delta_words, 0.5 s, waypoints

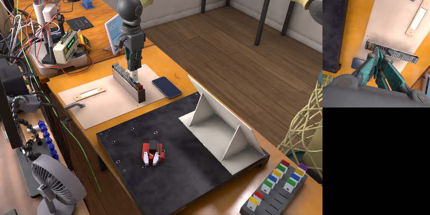R -109 658 982, 0 100 0, -58 0 81, 0. Base. Camera 824, 0 67 74, 100 1 0

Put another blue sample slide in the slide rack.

R down 15 away 3 tipaway 0 close 1 B500500500
